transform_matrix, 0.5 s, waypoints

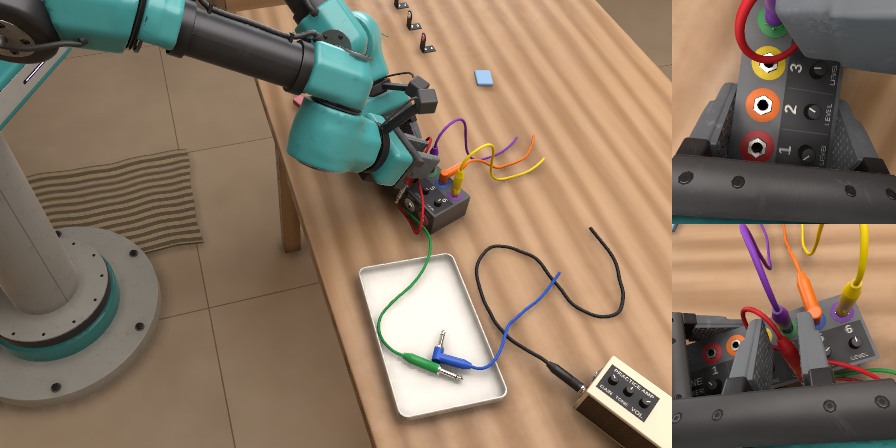R 892 9 84, 63 54 -56, 65 -76 -1, 24. L 849 52 33, 52 -43 -74, -64 -77 0, 70. Camera 928 -645 749, -14 60 -79, 96 27 3
right matrix: 0.430 0.651 0.626 0.892 0.360 -0.759 0.542 0.009 0.828 -0.008 -0.560 0.084; gripper: 0.024
left matrix: 0.568 -0.637 0.521 0.849 -0.469 -0.771 -0.430 0.052 0.676 0.000 -0.737 0.033; gripper: 0.070

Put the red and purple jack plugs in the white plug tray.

right matrix: 0.425 0.653 0.627 0.901 0.366 -0.757 0.541 0.017 0.828 0.000 -0.561 0.077
left matrix: 0.562 -0.638 0.526 0.849 -0.468 -0.770 -0.433 0.052 0.681 -0.003 -0.732 0.021; gripper: 0.055
